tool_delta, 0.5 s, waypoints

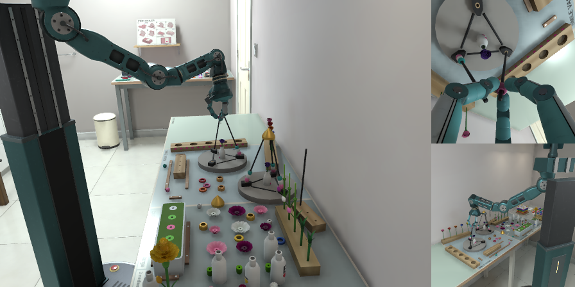R 3 406 1363, -8 95 30, -42 -31 85, 11, tips 0 -15 153, 10 5 153, -14 8 153. Base. Camera 620, -1 36 93, 100 3 0

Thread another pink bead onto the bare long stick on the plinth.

R507502537516473500489t500506497i493496496m510494495 B500500500
